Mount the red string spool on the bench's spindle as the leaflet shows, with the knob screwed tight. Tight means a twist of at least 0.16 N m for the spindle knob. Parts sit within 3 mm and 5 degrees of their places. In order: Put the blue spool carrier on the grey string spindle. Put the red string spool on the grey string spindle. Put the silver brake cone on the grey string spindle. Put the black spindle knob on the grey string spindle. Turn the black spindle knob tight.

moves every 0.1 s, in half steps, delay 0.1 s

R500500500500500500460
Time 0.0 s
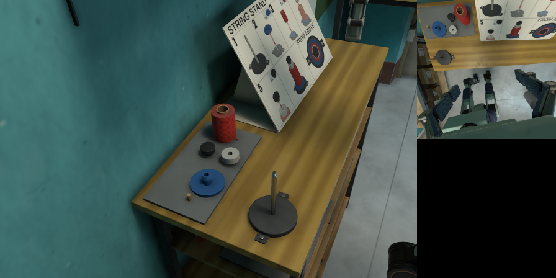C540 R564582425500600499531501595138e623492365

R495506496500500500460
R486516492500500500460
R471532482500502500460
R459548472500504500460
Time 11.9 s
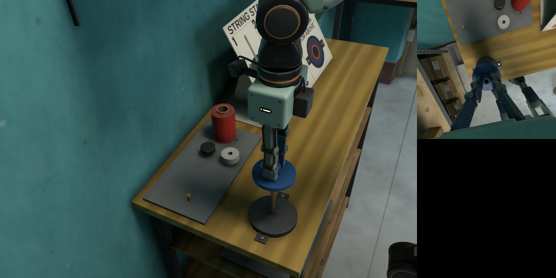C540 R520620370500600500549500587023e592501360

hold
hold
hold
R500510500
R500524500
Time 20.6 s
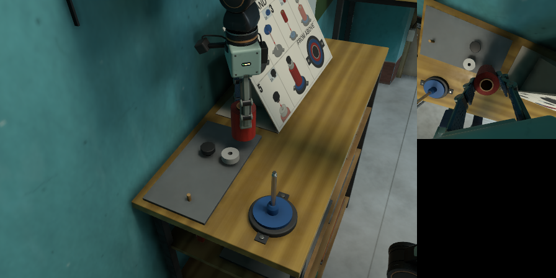C540 R513629421498600500494499600057e582513383

R550454412500534497500
R538450408498534499500
R530446406497534497500
R520442408497534497500
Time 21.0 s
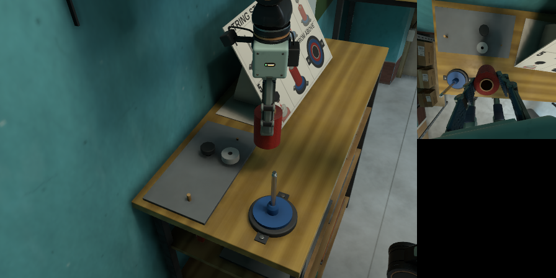C540 R523618401499600501521500598057e594502369

R510438411498534499500
R500440413498532499500
R490448417498530499500
R481472428498518499500
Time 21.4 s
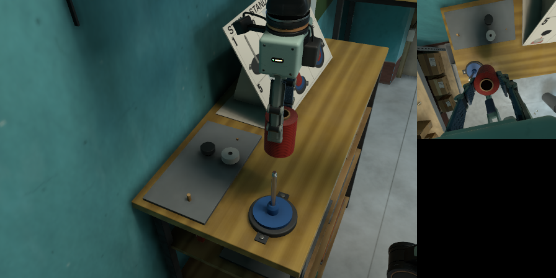C540 R524605381499600500544500590057e601497361

R479494442
R486510463
R494514485
R498508496
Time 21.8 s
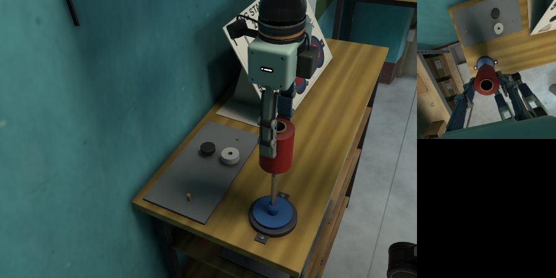C540 R520605371500600500549500587057e599498359

hold
hold
R500512500500502500500
R499526502
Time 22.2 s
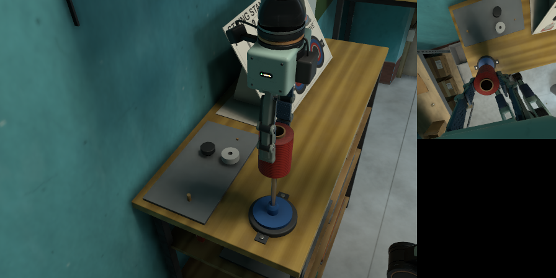C540 R520605371500600500549500587057e599498359

R499538502
R500548500
R500560500
R501570498
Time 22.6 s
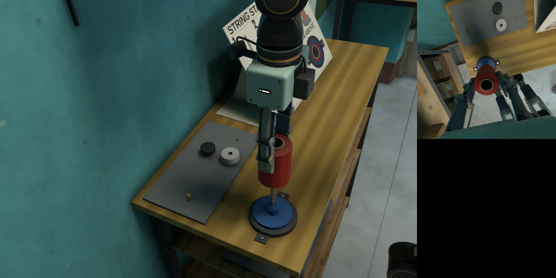C540 R520615371500600500550500587057e594501359

R500564500
R500554500
R500542500
R500532500
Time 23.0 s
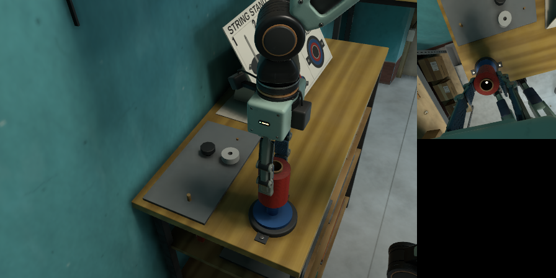C540 R520629371500600500550500587057e588504360

R501528498
R501524498
R500520500
R500516500
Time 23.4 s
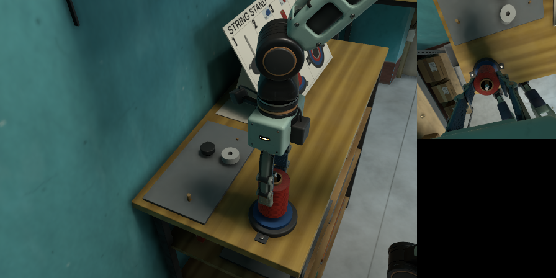C540 R520635370500600500550500587057e585506360

R500508500
R500502500
hold
hold
R500502500500498500514
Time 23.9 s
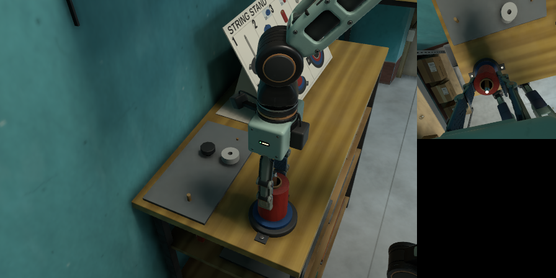C540 R520636371500600500550500587057e584506360

hold
R500502500500500500500
hold
hold
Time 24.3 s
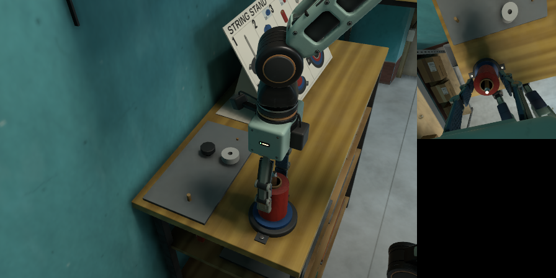C540 R520636371500600500549500587071e584507361

hold
R500486500500500500491
R500470500
R500448500
R502432501
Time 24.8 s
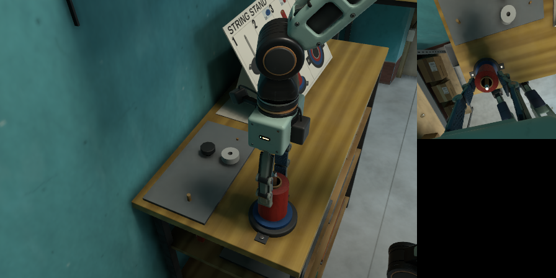C540 R520630370500600500549500587062e588504360

R499424504
R496424512
R490444522
R484472536
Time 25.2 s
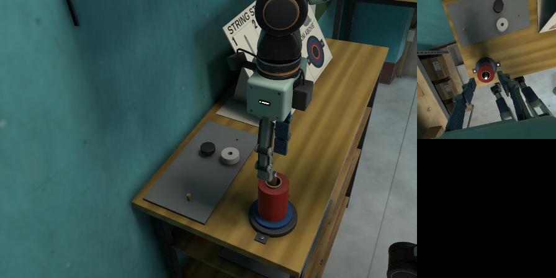C540 R519615373499600500549500587062e594500360

R474504551
R469530565
R465550569
R462560570
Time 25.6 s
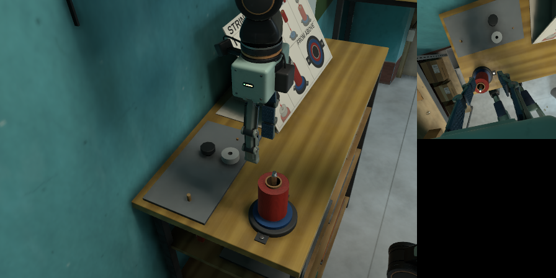C540 R513620386500600499549500587062e586506366

R462564570
R462564570
R464562564
R468556556
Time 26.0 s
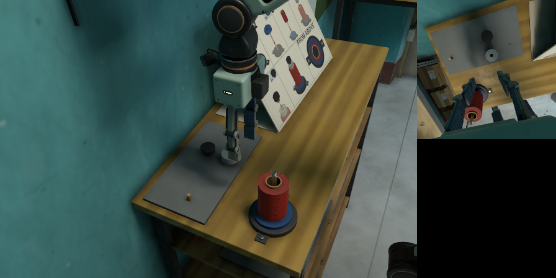C540 R505634402501600499549501587062e574517375

R474544546
R480534535
R487522523
R492514514
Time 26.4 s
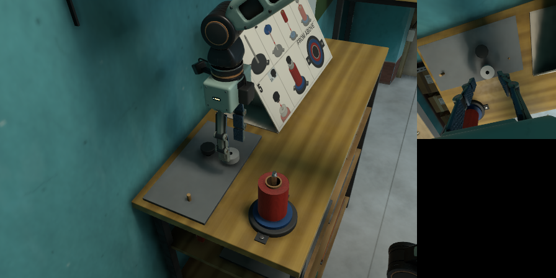C540 R501642410500600499549501587062e569525380

hold
hold
hold
R500500500
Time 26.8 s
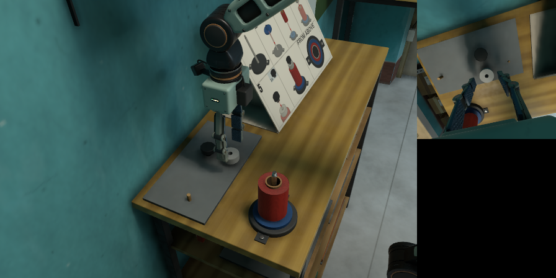C540 R500643411500600500549501587062e568526380

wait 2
R499508502
R499518502
R499528502
R499530502
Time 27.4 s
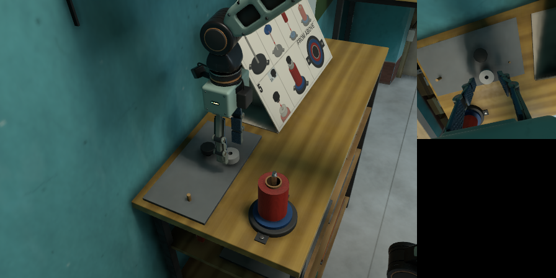C540 R500646411500600500549500587062e567528381

R499522502
R500514500
hold
hold
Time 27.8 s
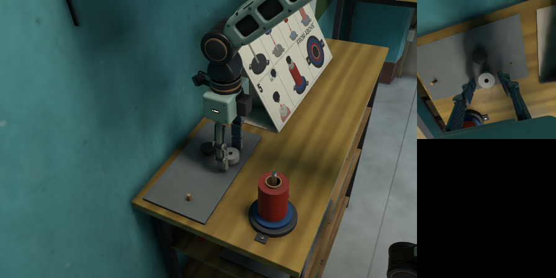C540 R500650411500600500549500587062e566529381

R500500500500500500472
R500500500
hold
hold
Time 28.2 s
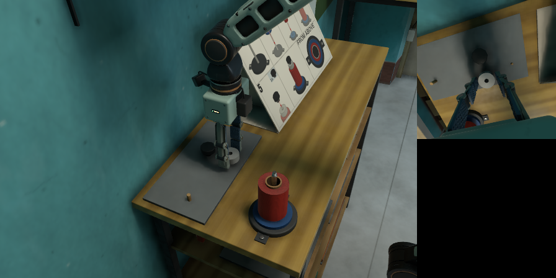C540 R500650411500600500549500587040e566529381

hold
hold
R500498500500500500492
R500490500
R500480500
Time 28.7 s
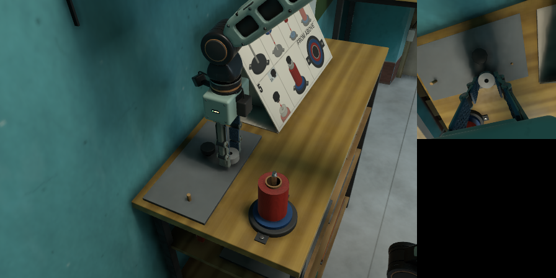C540 R500650411500600500549500587040e566529381

R500470500
R500466500
R500474500
R500484500
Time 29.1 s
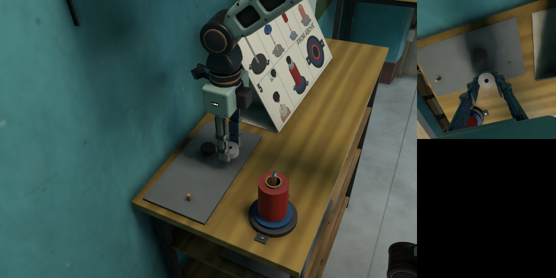C540 R500643411500600500549501587040e568526380

hold
hold
hold
R506490489
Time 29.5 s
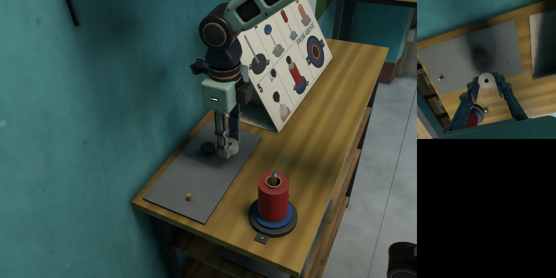C540 R500642411500600500549500587040e568526380

R513478477
R521462461
R528450446
R535440434
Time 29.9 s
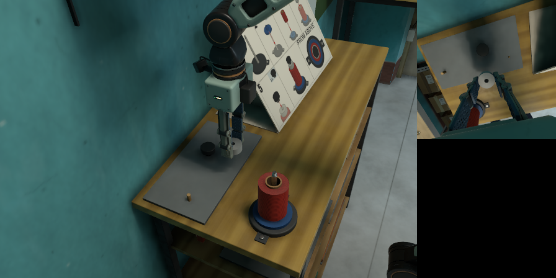C540 R503636404499600500549501587040e574518375

R540436427
R541434423
R540436422
R539446426
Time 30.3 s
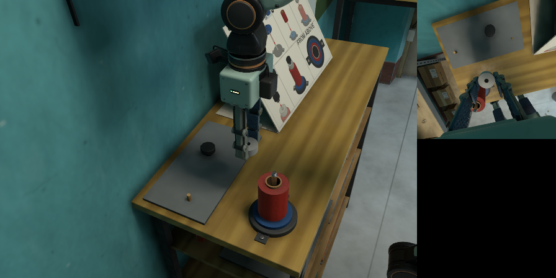C540 R512622388499600500549500587040e586506365

R538456428
R532474438
R525490453
R514504473
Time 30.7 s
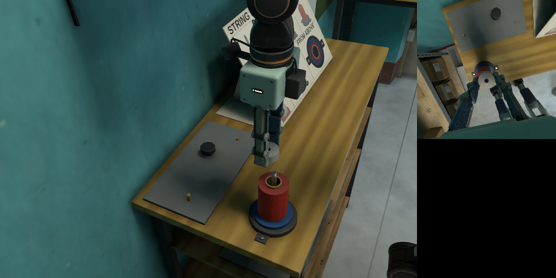C540 R519615373500600500549500587040e595500360

R506512487
R503510497
R500502500
hold
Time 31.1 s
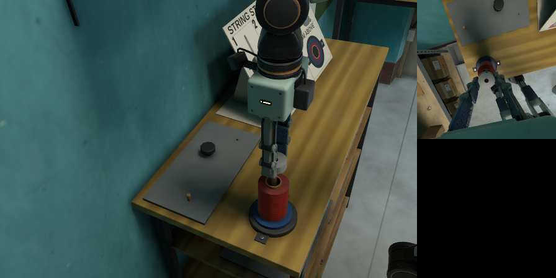C540 R520617370500600500549500587040e594500359

hold
R499506502
R499512502
R500514500
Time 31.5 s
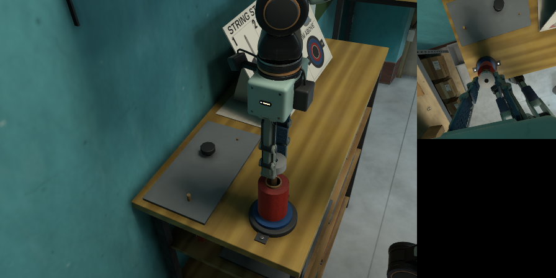C540 R520618371500600500549500587040e594501359

R500514500
R500512500
R500510500
hold
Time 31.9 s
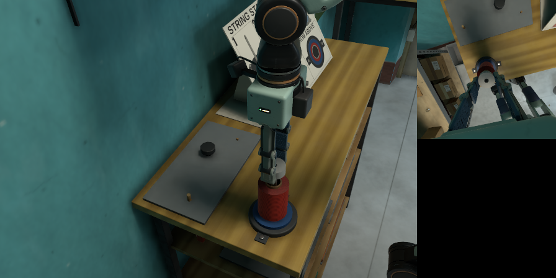C540 R520621371500600500549500587040e592501359

hold
hold
R500508500
R500518500
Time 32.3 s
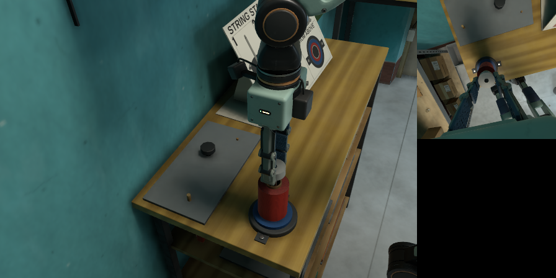C540 R520622371500600500549500587040e592502360

R500522500
R500522500
R500516500
R500510500
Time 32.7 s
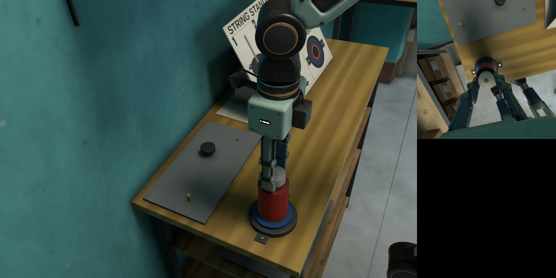C540 R520626371500600500549500587040e589503360

hold
R500502500500500500504
hold
hold
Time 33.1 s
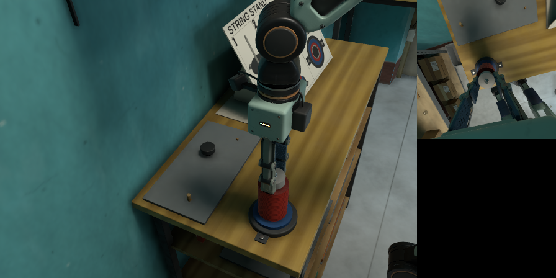C540 R520627371500600500549500587040e589503360

hold
hold
R500500500
hold
hold
hold
R500500500500500500516
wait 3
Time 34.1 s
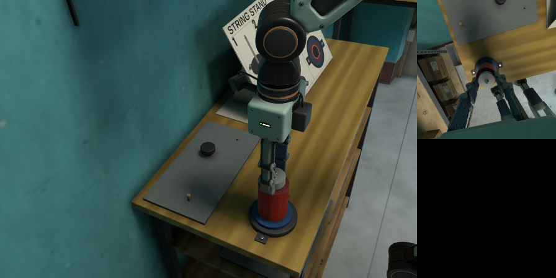C540 R520627371500600500549500587055e589503360

hold
hold
R500488500
R499474502
R496456505500500500503
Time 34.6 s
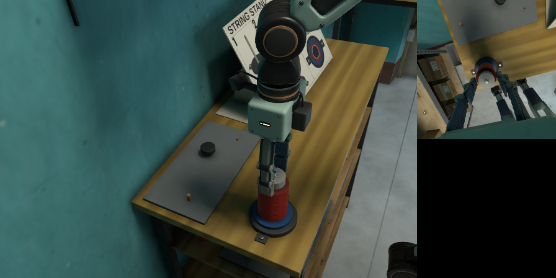C540 R520625371500600500549500587056e591502360

R495446509
R489456520
R479476532
R468506549
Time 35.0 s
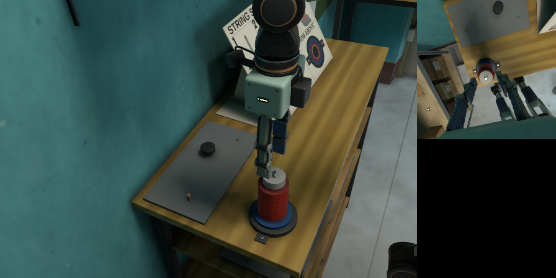C540 R518615374500600500549500587057e593501361

R461528561
R455542569
R451546571
R449548570
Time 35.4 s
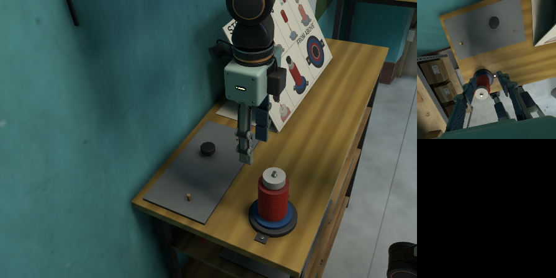C540 R510621388501600499549500587059e581509368

R448548571
R447548573
R446546570
R450542562
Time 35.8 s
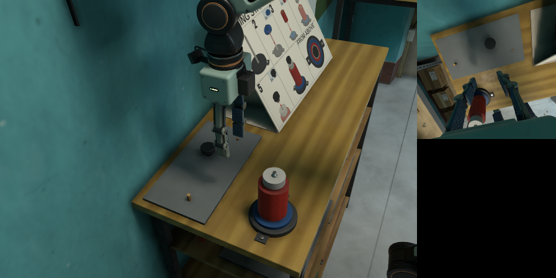C540 R498632404501600499549501587059e569523377

R455540556503500503500
R462534547
R470526535
R480516522
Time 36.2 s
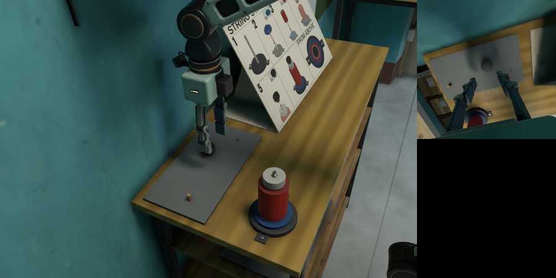C540 R489640416501600500549500587059e562536383

R489510514
R493504505
hold
R500500500
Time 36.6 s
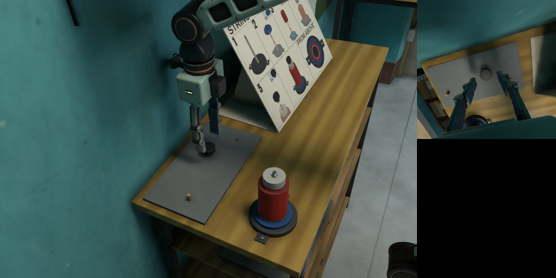C540 R487642418500600500549500587059e561539384

hold
hold
hold
R497510500
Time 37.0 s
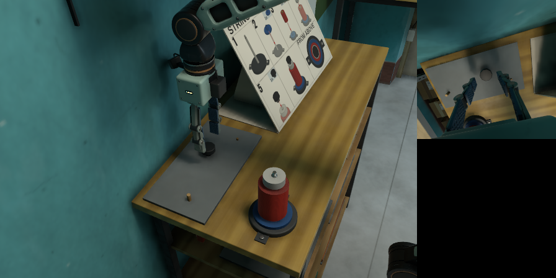C540 R487642418500600500549500587059e561538384

R496522502
R496532502
R499532502
R500528500
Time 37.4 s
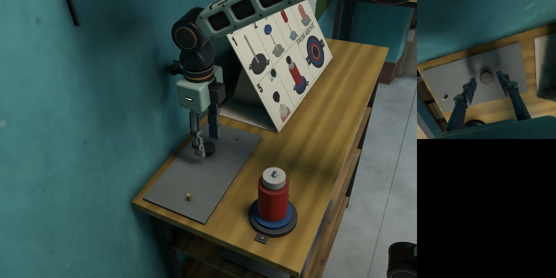C540 R487648419500600500549500587059e560542385

R500518500
hold
hold
R500500500500500500471
